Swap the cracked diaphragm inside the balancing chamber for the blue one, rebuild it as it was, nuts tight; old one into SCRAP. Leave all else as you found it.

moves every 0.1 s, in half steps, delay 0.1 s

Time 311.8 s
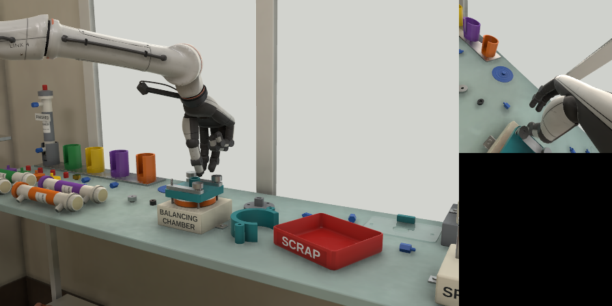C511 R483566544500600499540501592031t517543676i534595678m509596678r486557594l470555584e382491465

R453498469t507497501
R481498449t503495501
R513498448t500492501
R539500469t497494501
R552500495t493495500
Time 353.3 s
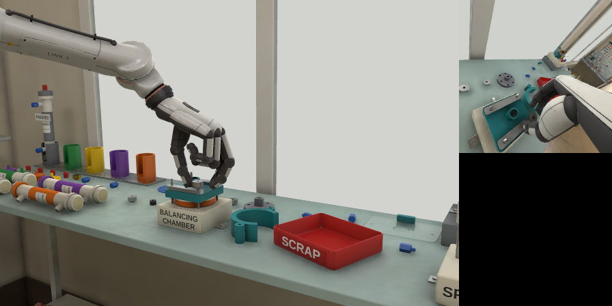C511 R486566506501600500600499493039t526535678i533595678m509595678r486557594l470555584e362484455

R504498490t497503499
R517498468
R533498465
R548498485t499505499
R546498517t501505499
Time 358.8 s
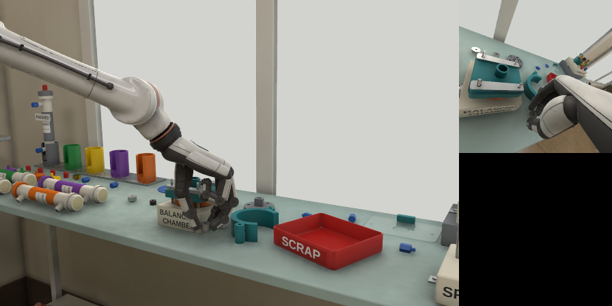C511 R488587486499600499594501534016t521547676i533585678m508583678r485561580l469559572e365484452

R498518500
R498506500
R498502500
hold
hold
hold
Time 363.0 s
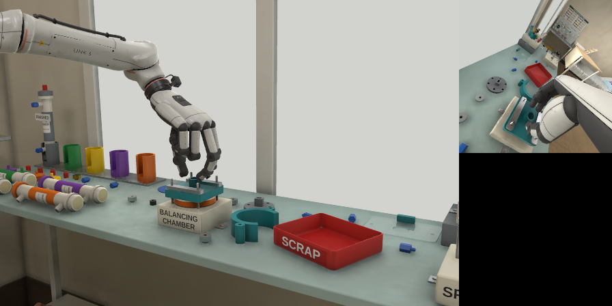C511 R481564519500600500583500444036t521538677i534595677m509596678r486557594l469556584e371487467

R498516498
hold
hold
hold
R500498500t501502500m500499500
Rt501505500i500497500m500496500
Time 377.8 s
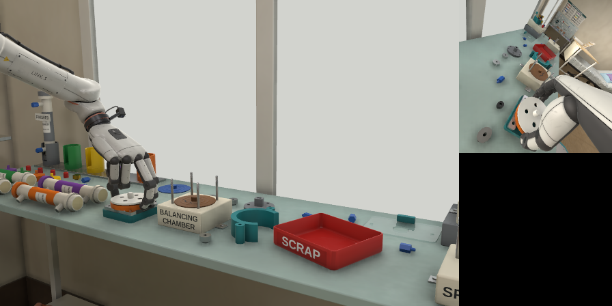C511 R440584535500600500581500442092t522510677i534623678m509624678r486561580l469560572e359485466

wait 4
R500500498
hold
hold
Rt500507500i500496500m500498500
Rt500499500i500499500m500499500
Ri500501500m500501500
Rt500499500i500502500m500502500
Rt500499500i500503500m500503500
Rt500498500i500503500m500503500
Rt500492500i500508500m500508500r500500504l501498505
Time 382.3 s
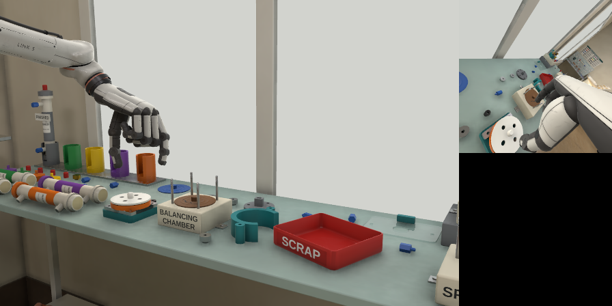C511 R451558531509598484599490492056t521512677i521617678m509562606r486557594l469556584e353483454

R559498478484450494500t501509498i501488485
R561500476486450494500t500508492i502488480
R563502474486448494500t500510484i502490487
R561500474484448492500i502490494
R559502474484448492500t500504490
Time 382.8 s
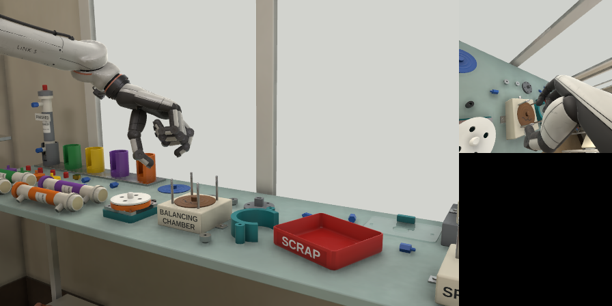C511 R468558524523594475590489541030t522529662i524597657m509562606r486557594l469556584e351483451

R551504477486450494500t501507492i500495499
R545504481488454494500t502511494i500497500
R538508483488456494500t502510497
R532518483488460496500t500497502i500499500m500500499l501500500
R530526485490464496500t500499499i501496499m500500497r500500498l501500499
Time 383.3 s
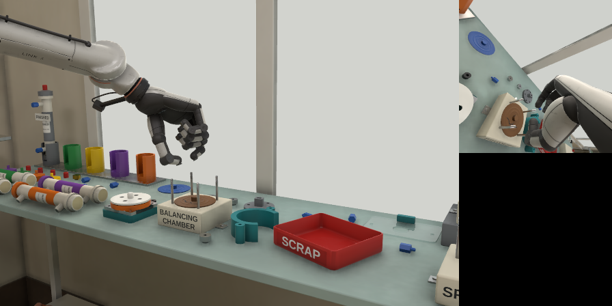C511 R480560519537590476564494577017t524539655i524592657m509562605r486557594l469556584e353483451

R522520489494474496500t500503499i500499500m500499500r500501500l501500500
R510508494498488498500t500504498i500498499m500500501r500500499
R502500498t501506498i500496498m500500497r500501497l500501498
Rt501502500i500501500m500500501r500500501l500500501
Rm500500502
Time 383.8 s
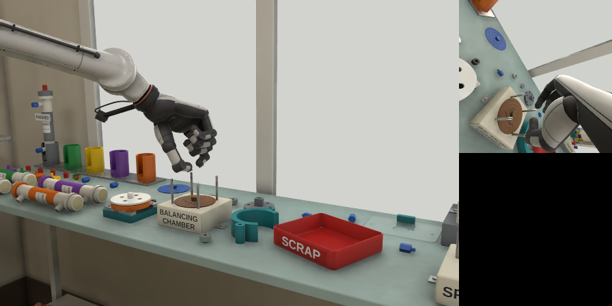C511 R483563518541588478554496584011t524542653i525588655m509561603r486557592l470556583e355483452

R498510500
R498528500
R498540500
R500542500
R500542500
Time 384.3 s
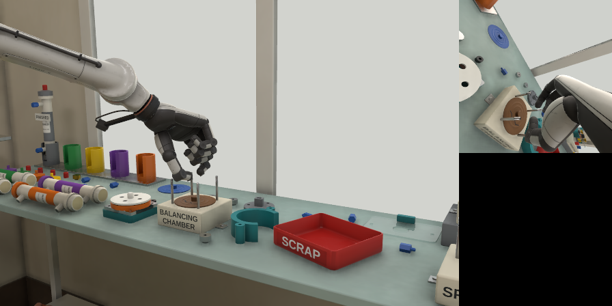C511 R483569518541588478555496584013t525542654i525591656m509562606r486557594l470556585e356483453

R500544500
R498538500
R498532500
R498522500
R498510500
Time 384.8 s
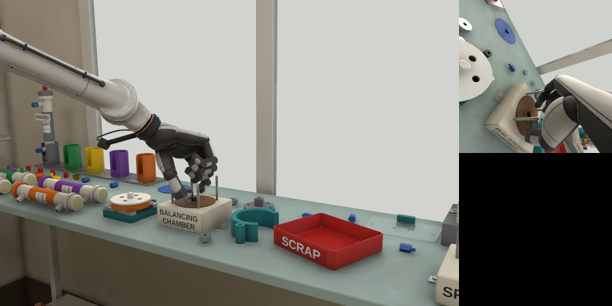C511 R483580518541588478555496584013t525542654i525591656m509562606r486557594l470556585e359483454

hold
R500498500
hold
Rt500505500i500496500
hold
Ri500495500
Rt500502500i501495500
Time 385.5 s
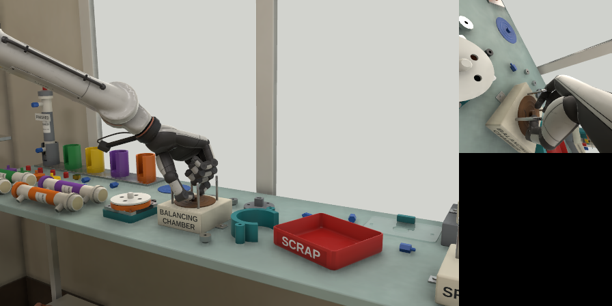C511 R483580519541588478555496584007t525546654i525588656m509562606r486557594l470556585e360483455

Rt500502500i501495500
Rt500502500i501495500
Rt499503500i500495500
Rt500498500i500495500
Rt500499500i499500500
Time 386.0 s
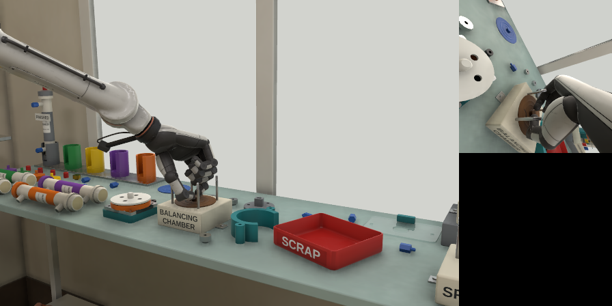C511 R483580519541588478554496584002t524547655i526580657m509562606r486557594l470556585e359483455

Rt500503499i500498499m500500499r500500498l500500499
Ri501498498m500500496r500500496l501500496
Rt501505498i501496498m500499495r500500496
R498494498t501504499m500500495r500500496l501501496
R498488498m500500496r500501496l500501497
R500472500t500505498i500496498m500500496r500501496l500501497
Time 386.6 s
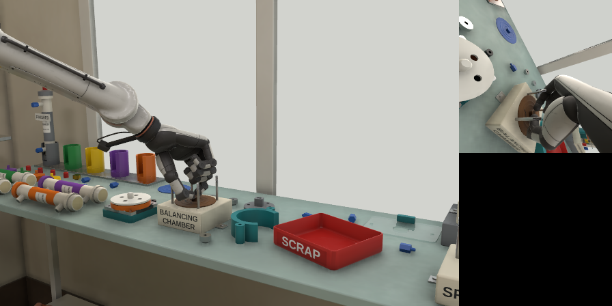C511 R483580518541588478554496584001t524549654i526580656m509561600r486557590l470556581e359483455

R500458500t500506498i500495498m500500496r500501496l500501497
R498448500m500500496r500501496l500501497
R500446500t501507497i501494497m500501496l500501497
R500444500t501507497i501493497m500501496r499501497l500501497
R500448498
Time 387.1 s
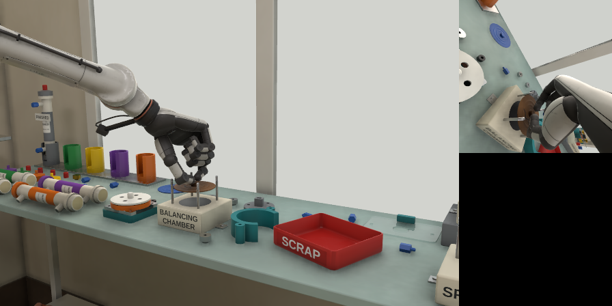C511 R483568519542588478554495584000t524549655i526580657m509562593r486559583l469558575e356483452

R516450486500506500500m500501497r500501497l500501498
R543454471502514502500
R567468456504518504500m500501498r500502498
R579484448504518504500
R584496444502516502500
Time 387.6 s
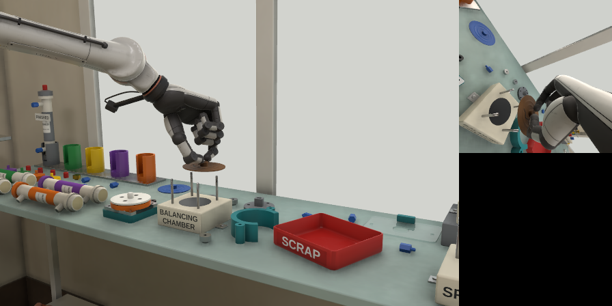C511 R494557511537590476563495578001t524549655i526580657m509564589r486560580l469559573e362484455

R586498444502516500500
R584498444502516500500
R584498444502516500500
R582498444502516500500
R584498444502516498500
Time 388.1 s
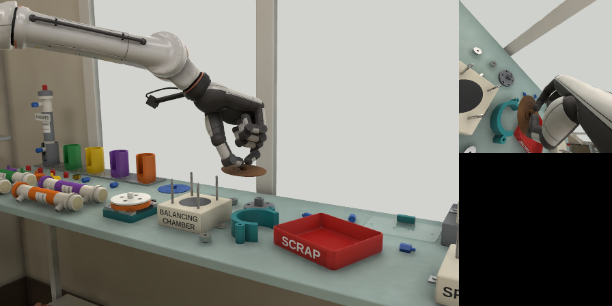C511 R516557496530591473574496567001t524549655i526580657m509564589r486561580l469559573e379488458

R582498446502516498500
R584498444502516500500
R584498444502516500500
R586498444502516500500
R573514452502516500500
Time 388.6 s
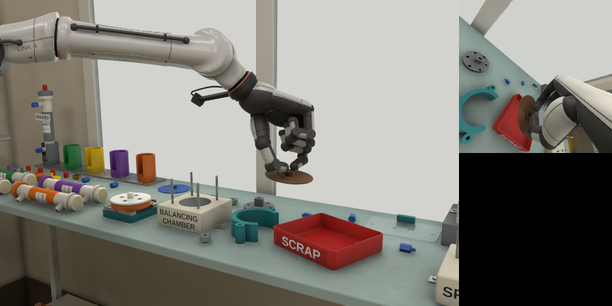C511 R539557481524593471583496555001t524549655i526580657m509564589r486561580l469559573e399499458

R563538458502518500500
R541564473504518498500
R516584490502516498500
R500570502500512498500
R498532504
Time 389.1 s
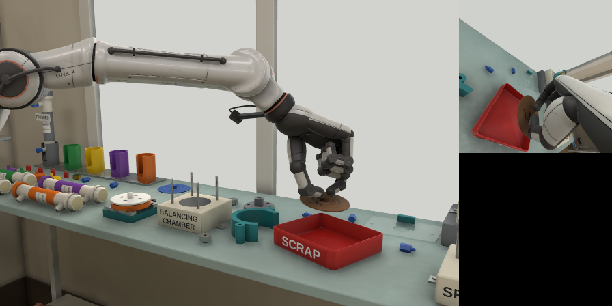C511 R551573473517594471591497541001t524549655i526580657m509564589r486561580l469559573e409507458

hold
hold
hold
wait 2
R496496502
hold
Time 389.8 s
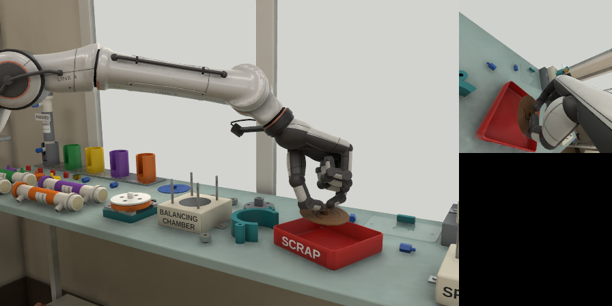C511 R551575473518594470591496540001t524549655i526580657m509564589r486561580l469559573e409506459

R496496500
hold
hold
R504530500
R508562500
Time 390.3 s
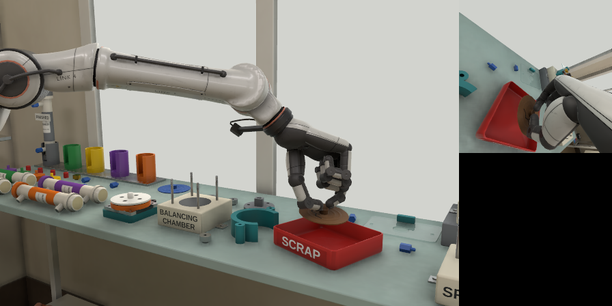C511 R551576474518594470591495540001t524549655i526580657m509564589r486561580l469559573e409507459

R506576500
R500558500
R498538500
R498526500
R496512500502500500500
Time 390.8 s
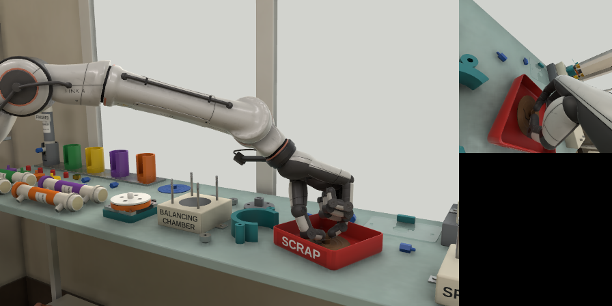C511 R552592474518594470591496540001t524549655i526580657m509564589r486561580l469559573e412510459

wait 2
Rt501505498i501494497
Rt500502499i500498499
Rt500499500i500501500
Rt500498500i500502500
Rt500497500i500502500
Rt500497500i499503500
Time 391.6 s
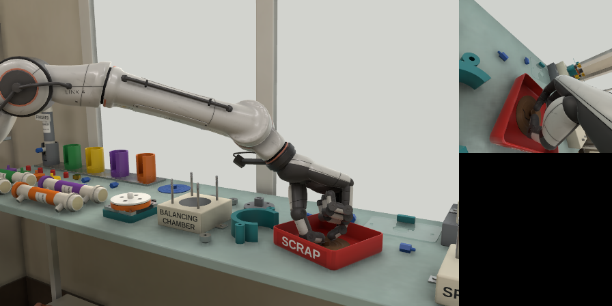C511 R552592474517594471591495540003t524548655i526581657m509564589r486561580l469559573e412510459

Rt500495500i499507500m500499503r500499502l500499502
Rt500494500i498512500m500499508r500496505l500500504
Rt500496500i499508500m500497510r500497509l501497507
Ri500503500m500499510r500500506l501499504
Rm499500508r500500504l502497505
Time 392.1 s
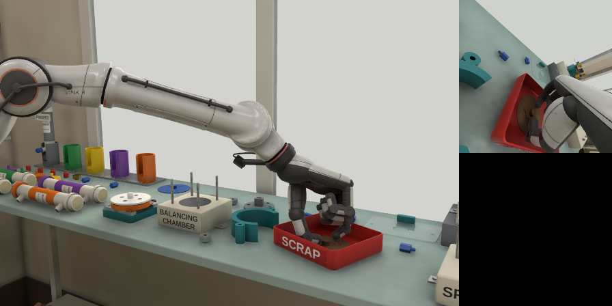C511 R552592474517594471591496540014t524541655i524593657m509561598r486557587l469557578e412510459

Rr500499504l501498504
R500490500i500499500r500498504l501498504
R500452500m500500501r500500503
R496412500m500500501r500501502l500501502
R490390508502496502500
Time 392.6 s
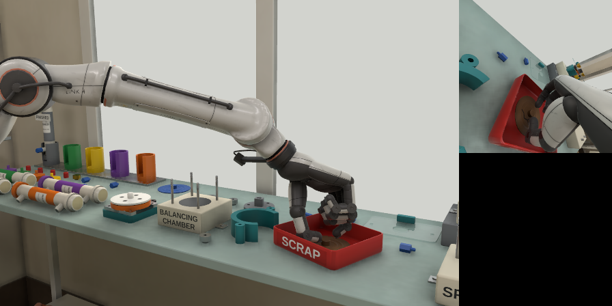C511 R552586474518594471591495540014t524541655i525592657m509561605r486557592l470555584e410508459

R481398519504490504500
R465422541506488504500
R448448563506488506500
R440474576506490506500
R434490584506490506500
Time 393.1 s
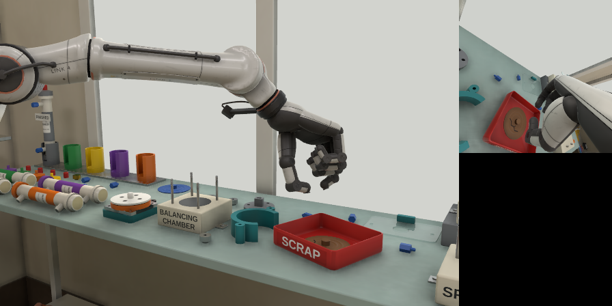C511 R544565485517596476588497548014t524541655i525592657m509561605r486557593l470556585e403502460

R434498584504490504500
R436498582504490504500
R434500584506490506500
R436498582506490506500
R436498584506490504500
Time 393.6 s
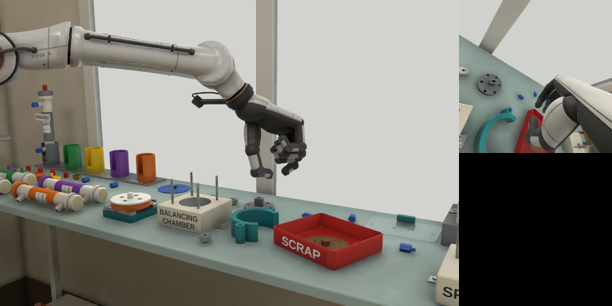C511 R526565508515597481583498556014t524541655i525592657m509561605r486557593l470556585e393496464

R434498584506490504500
R436498580506492506500
R436496582506492506500
R436496584506490504500
R436498582506490504500
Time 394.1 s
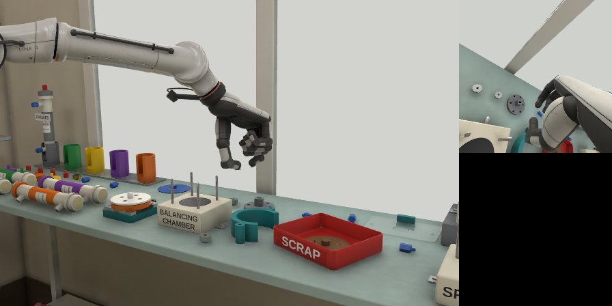C511 R509565531513598487578498563014t524541655i525592657m509561605r486557593l470556585e385493468

R434498582506490504500
R436498580504490506500
R436498580506490506500
R436496582506490504500
R436498582506490504500
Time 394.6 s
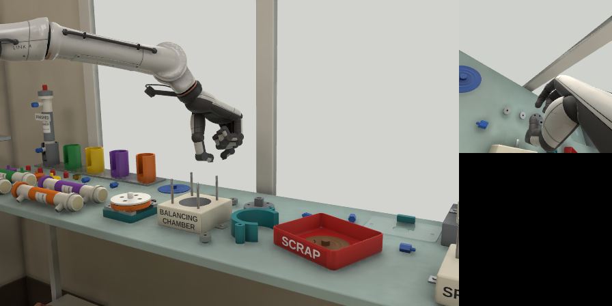C511 R492565554510599492572498569014t524541655i525592657m509561605r486557593l470556585e381492473

R436496584506490504500
R436498582506490504500
R438498580506490504500
R436500582506490506500
R438504580508490506500
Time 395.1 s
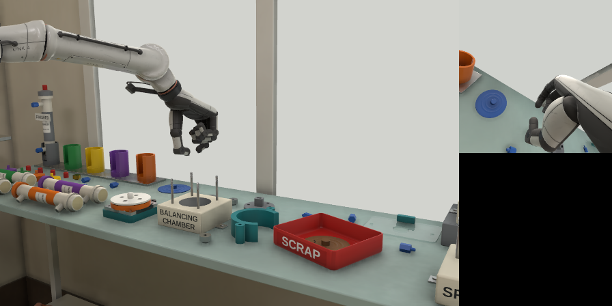C511 R476565575508600496566497575014t524541655i525592657m509561605r486557593l470556585e379493478

R442524572508490504500
R452550563508488504500
R469576539508488506500
R485588518508490506500
R496562504
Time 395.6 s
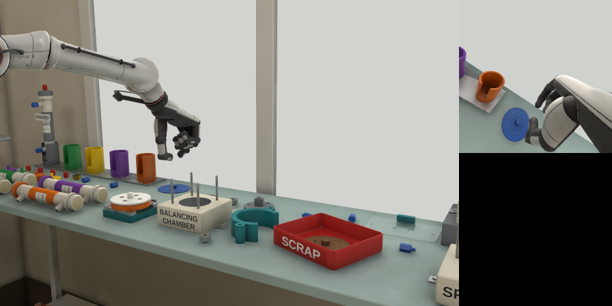C511 R462578594503600502557497582014t524541655i525592657m509561605r486557593l470556585e380496485

R502520498504498500500
hold
R500498496
R500500498
R500512496
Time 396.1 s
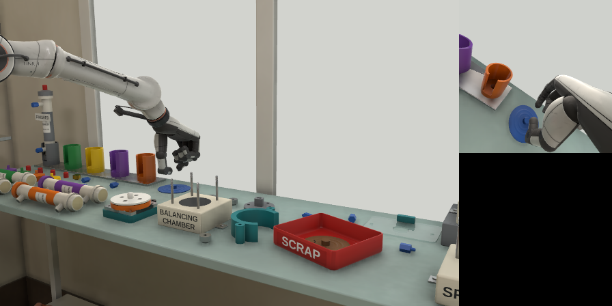C511 R462583595502600504556495583014t524541655i525592657m509561605r486557593l470556585e380497485

R500528494
R500536492
R498534492
R498528494
R500524496
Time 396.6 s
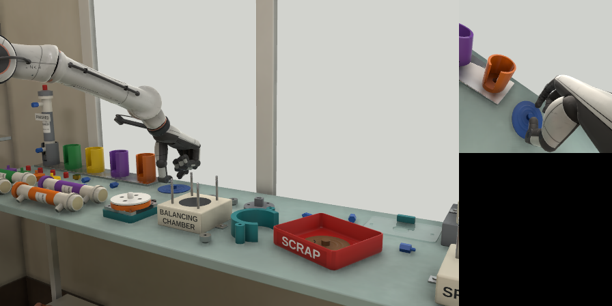C511 R462591593502600504556495583014t524541655i525592657m509561605r486557593l470556585e381497486

R500514498
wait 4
R500498498
hold
hold
R500498498
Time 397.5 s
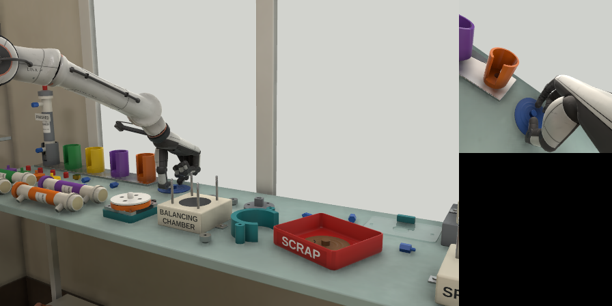C511 R462594593502600504556495583014t524541655i525592657m509561605r486557593l470556585e381498486

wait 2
Rt500505500i500494500
hold
Ri500494500
Rt500502500i501494499
Rt500502500i501494499
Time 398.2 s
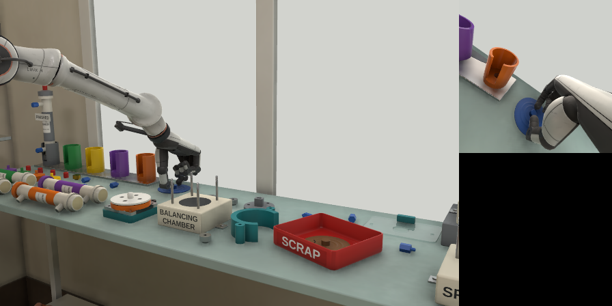C511 R462594593502600504556495583006t524546655i525585657m509561605r486557593l470556585e382498486

Rt500503500i501494500
Rt500503500i500495500
Rt500504500i500495500
Rt500501499i500498498
Rt501503498i501496497m500501497r500500497l501500497
R498496498m500500496r500500496l501500496
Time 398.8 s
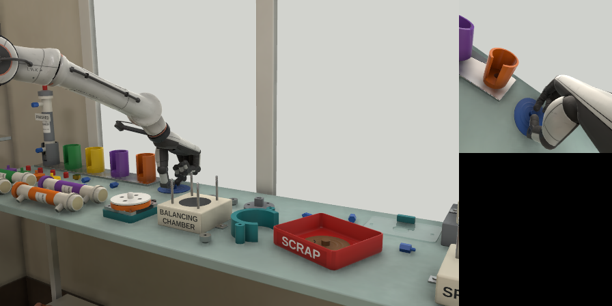C511 R462593593502600504556495583001t524549655i526580657m509561605r486557593l470556585e382498486

R498488498t501504498i501495498m500500495r500500496
R500468498t501505498m500500495r500500496l500500496
R500444498t501506498i501495498m500500496r500500496
R498422498498500498500t501507497i501494497m500500496r500501496l501501497
R498406500494500494500i501493497m500500496r500501496l501501497
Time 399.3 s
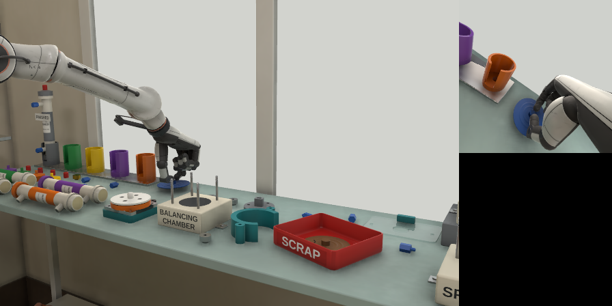C511 R462585593503600504556495583001t524549655i526580657m509562597r486557586l470556578e379496484

R498398500492500490500t500508497m500500496r499501496l501501497
R498392498490500488500m500500496r499501496l500501497
R501406478490500486500
R510430446490500486500t501507497m500501497r500502498l500501498
R518458420490500486500
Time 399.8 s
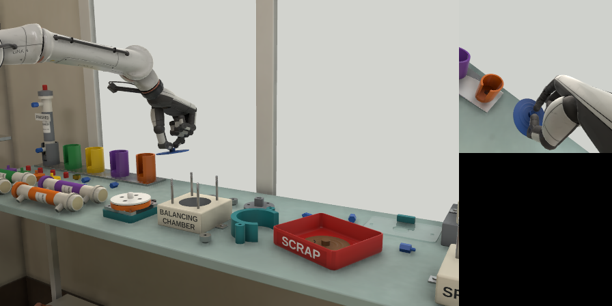C511 R462562591512599498555495583000t524549655i526580657m509562591r486558582l470558574e375493481

R525482409490500488500i502492496m500502498r500502498l500501499
R525496401490500490500
R525500401490502490500
R525500401490502488500
R525500401490500488500
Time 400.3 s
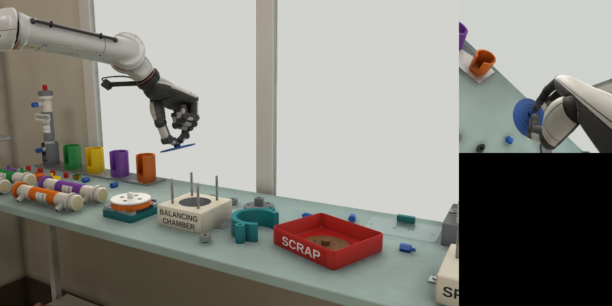C511 R469556567523597490555495583001t524549655i527580658m509564589r486560580l469559573e368487468

R525500401492500490500
R525500401490500490500
R527500399490502488500
R525500401490502488500
R525500405490500490500
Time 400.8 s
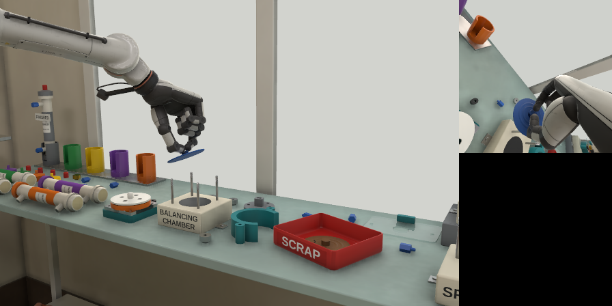C511 R478557536535592483555495583001t524549655i527580658m509564589r486561580l469559573e358483455

R525500405490500490500
R520500423492502492500
R509500464496502496500
R502500492
hold
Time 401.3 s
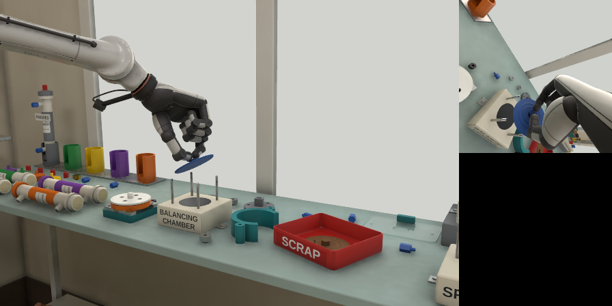C511 R483557518541589478555495584001t524549655i527580658m509564589r486561580l469559573e353483451

hold
hold
hold
R500498502
hold
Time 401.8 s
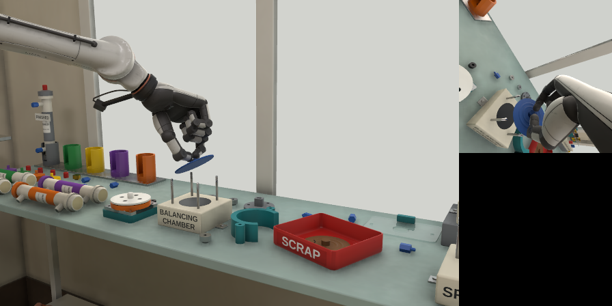C511 R483557518541588478555496583001t524549655i527580658m509564589r486561580l469559573e353483451

hold
hold
R500516500
R500534502
R498536502
R496528504
